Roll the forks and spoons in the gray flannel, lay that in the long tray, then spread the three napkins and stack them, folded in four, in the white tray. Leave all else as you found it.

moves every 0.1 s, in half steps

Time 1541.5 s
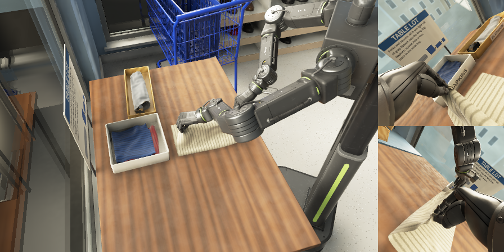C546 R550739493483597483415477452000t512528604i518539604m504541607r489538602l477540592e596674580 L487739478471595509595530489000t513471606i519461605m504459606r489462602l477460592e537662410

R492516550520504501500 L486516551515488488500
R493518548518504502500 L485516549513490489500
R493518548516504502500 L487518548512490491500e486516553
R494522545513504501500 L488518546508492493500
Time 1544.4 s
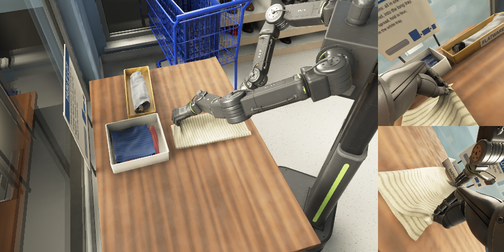C546 R544758520483597514413492452000t513528604i518539604m504541607r489538602l477540592e598674582 L480758506483596524598515511000t513471606i519461605m504459606r489462602l477460592e536677442

R514470469 L508468467
R515460457 L511458457
R515454451e476478482 L512450450
R516450448 L512448448
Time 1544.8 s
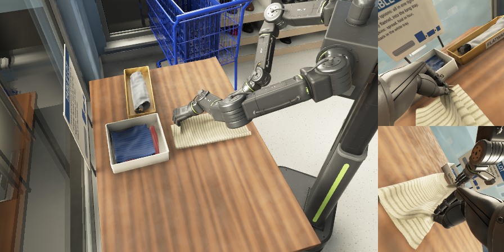C546 R546751514483597514413491452000t513528604i518539604m504541607r489538602l477540592e595672580 L481751500483596524598515511000t513471606i519461604m504459606r489462602l477460592e535673433

R518450448 L514450447
R518450448 L513450445
R519454445e482496477 L515454445e502464439
R520460443e488512475 L516458442e504466440
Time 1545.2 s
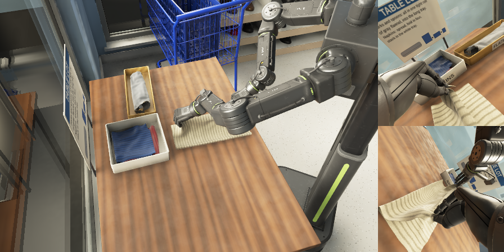C546 R548743505483597514413492452000t513528604i518539604m504541607r489538602l477540592e591669577 L484744491483596524598515511000t513471606i519461604m504459606r489462602l477460592e535668422

R523468437 L516466438e509470441
R524476435 L518474432
R522478431 L518478431
R524482430 L520480430
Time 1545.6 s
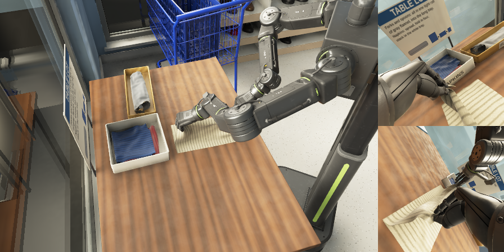C546 R551739494483597515412492452000t513528604i518539604m504541607r489538602l477540592e589671571 L486739480483596524598515511000t513471606i519461604m504459606r489462602l477460592e537663411

R524482430 L520480430
R523482433 L519480434
R518486452 L513484452
R511490474
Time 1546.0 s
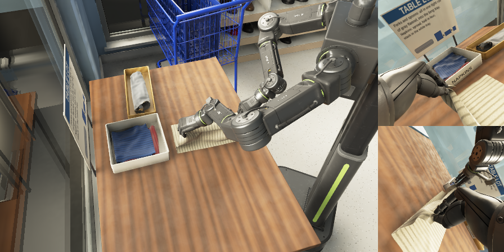C546 R553737484483597515413492452000t513528604i518539604m504541607r489538602l477540592e585674562 L489736470483596524598515511000t513471606i518461604m504459606r489462602l477460592e541660401

R503498507 L498496507
R496504534e506488526 L490502534
R491508553 L486506553
R489510558 L485508560e473508556
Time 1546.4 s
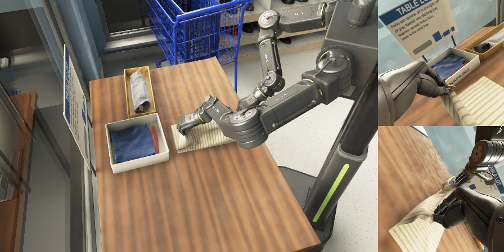C546 R552737489483597514413492452000t513528604i518539604m504541607r489538602l477540592e586673565 L488737475483596524598514511000t513471606i518461604m504459606r489462602l477460592e540661404

R490512556 L487510555
R491516549 L487512548
R495520541 L490518540
R495522536 L492522533
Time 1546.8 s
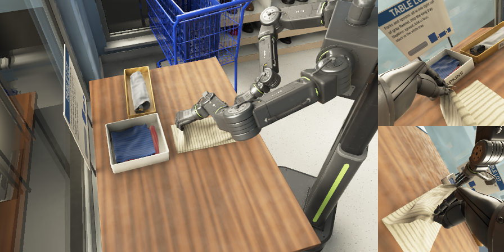C546 R550740497483597514413492452000t513528604i518539604m504541607r489538602l477540592e589672571 L486740483483596524598514511000t513471606i518461604m504459606r489462602l477460592e537663412

R497524531e520514522 L493524531
R497526531e526526522 L492524529
R497526531e525524520 L493524531
R497528531e523520519 L492526529
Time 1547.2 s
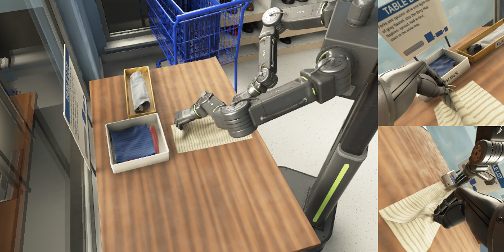C546 R549744502483597514413492452000t513528604i518539604m504541607r489538602l477540592e593675575 L484744488483596524598514511000t513471606i518461604m504459606r489462602l477460592e535666418

R497530529 L492528529
R498532529 L493530526
R498534529 L493530526
R498534529 L493530526
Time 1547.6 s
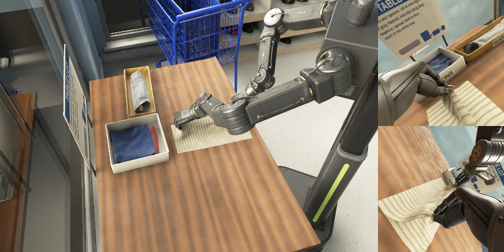C546 R548749506483597514413492452000t513528604i518539604m504541607r489538602l477540592e596677577 L483749492483596524598514511000t513471606i518461604m504459606r489462602l477460592e535669423

R498532527 L493530526
R499532524 L494530524
R501530523 L494528522
R500528522 L495526521e502516538
